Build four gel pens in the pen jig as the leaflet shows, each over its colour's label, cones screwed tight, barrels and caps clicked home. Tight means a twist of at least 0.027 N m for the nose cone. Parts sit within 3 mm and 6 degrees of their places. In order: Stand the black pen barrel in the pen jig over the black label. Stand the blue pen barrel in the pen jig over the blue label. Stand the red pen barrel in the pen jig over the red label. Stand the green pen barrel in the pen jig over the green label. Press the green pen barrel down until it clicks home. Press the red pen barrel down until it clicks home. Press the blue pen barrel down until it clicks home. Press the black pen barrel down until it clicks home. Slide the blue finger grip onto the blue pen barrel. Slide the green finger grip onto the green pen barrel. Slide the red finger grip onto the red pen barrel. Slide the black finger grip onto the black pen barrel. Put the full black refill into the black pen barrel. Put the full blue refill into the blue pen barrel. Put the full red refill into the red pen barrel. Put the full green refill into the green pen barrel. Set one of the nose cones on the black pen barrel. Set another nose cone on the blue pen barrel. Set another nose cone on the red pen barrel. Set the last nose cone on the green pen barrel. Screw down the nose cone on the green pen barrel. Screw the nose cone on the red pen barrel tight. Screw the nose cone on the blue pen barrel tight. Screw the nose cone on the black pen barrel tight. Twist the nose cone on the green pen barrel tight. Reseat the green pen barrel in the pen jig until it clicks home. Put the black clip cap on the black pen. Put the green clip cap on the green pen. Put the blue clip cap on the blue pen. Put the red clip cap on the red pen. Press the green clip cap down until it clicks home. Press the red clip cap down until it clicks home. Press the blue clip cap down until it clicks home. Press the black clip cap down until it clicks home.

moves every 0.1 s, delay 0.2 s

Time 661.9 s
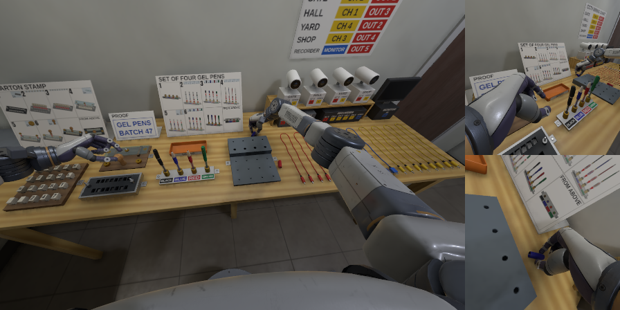C549 R530645413499600500430499571005t516534625i515563627m506544574r490541566l479539559e570581321 L398606339572568511486530406010t515471624i515436625m507456574r490460566l479461560e358556235 E493549

Ri500496498l500500498
Rm500500497r500500497
hold
hold
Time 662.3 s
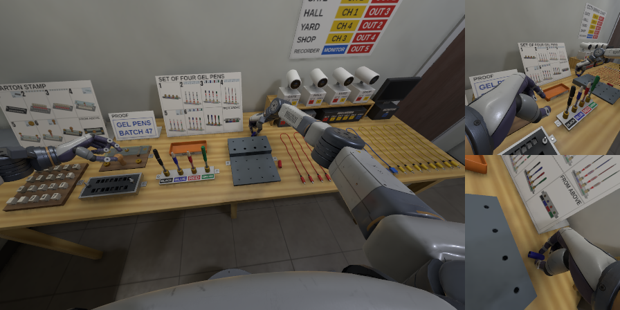C549 R531645413499600500430500571004t516533624i515561625m506544572r490541564l478539558e570581321 L398606339572568511486530406010t515471624i515436625m507456574r490460566l479461560e358556235 E493549

R498485498500500500500e512490500
R495469495502499500500e526483499
R487456489506497500500
R479457480509496500500
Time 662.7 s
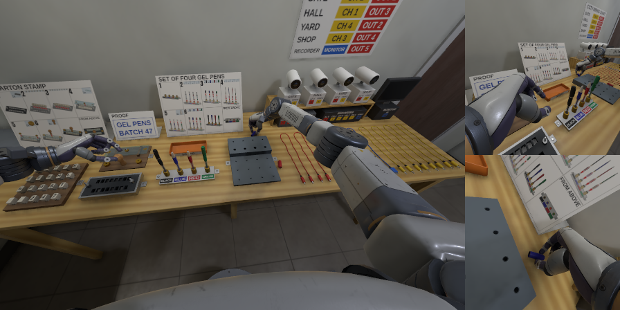C549 R530639412499600501429499571005t516533624i515561625m506544571r490541563l478539557e575578320 L398606339572568511486530406010t515471624i515436625m507456574r490460566l479461560e358556234 E493549

R472456476511495500500
R471458474511494500500
R469457474512494500500
R470457474512494500500e515480496
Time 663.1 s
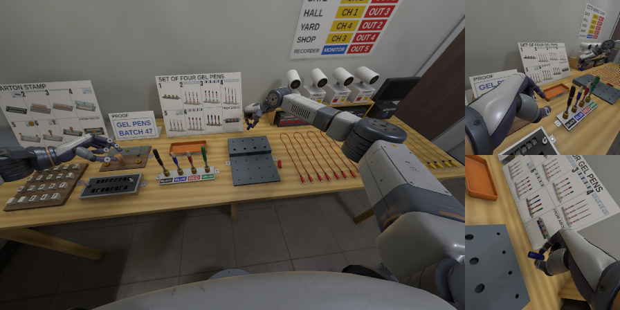C549 R521624406500599513426491566005t516533624i515561625m506544571r490541563l478539557e586572318 L398606339572568511486530406010t515471624i515436625m507456574r490460566l479461560e358556235 E493549

R469459473512494500500e511481497
R467462472513494499500
R467473472514494498500
R468482473516493498500
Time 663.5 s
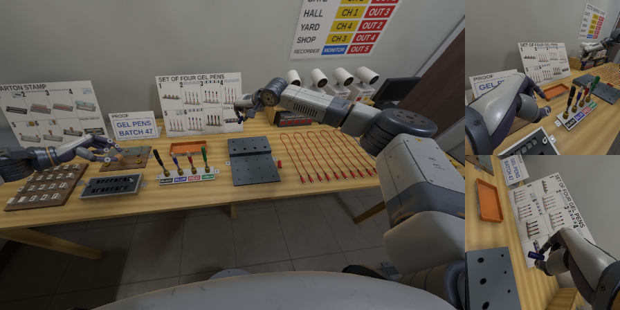C549 R507605394498594533420479556005t516533624i515561625m506544571r490541563l478539557e593563316 L398605339572568511487530406010t515471624i515436625m507456574r490460566l479461560e358556235 E493549

R470493474517493497500
R469498473518493497500 L500500500
R468501473518493496500
R468501473518493496500
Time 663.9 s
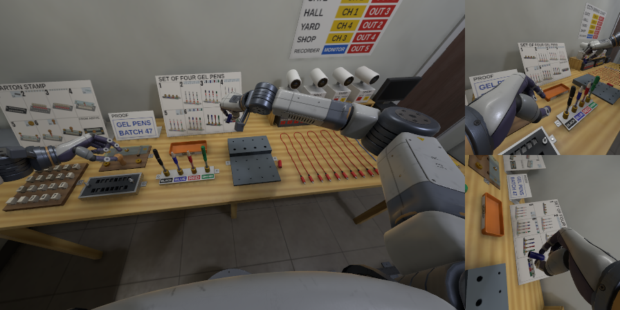C549 R496600385498586552415472544005t516533624i515561625m506544571r490541563l478539557e593564316 L398605339572568511486530406010t515471624i515436625m507456574r490460566l479461560e358556235 E493549

R467502473518494495500
R468503472519494495500e480516505
R468502473519495494500e478516505
R468502473519495494500e475517505
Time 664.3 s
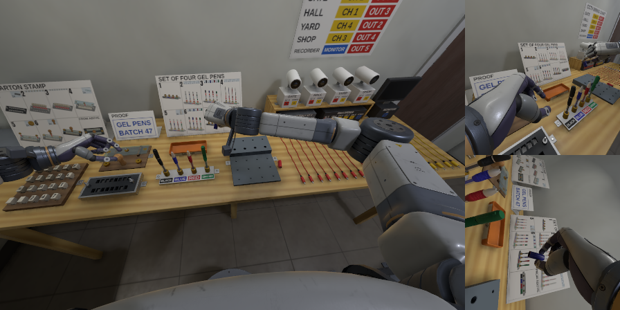C549 R482600375497570571410468528005t516533624i515561625m506544571r490541563l478539557e588571317 L398605339572568511486530406010t515471624i515436625m507456574r490460566l479461560e358556235 E493549

R467503473519495494500e471517505
R467503473518496494500
R467502473519496493500
R468503473519497493500
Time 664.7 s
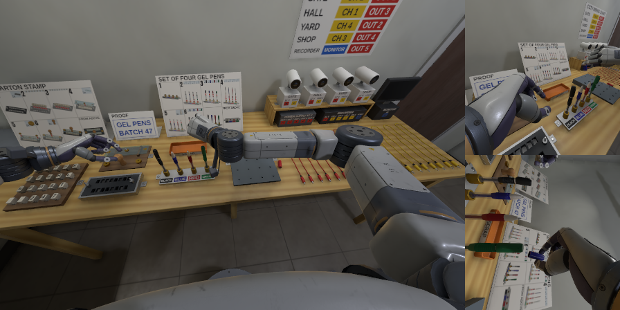C549 R469600364497549587405470513005t516533624i515561625m506544571r490541563l478539557e578578319 L398606339572568511486530406010t515471624i515436625m507456574r490460566l479461560e358556235 E493549

R468503473519497493500
R468504473518498493500e462509501
R468503474518498492500
R469503475518499492500
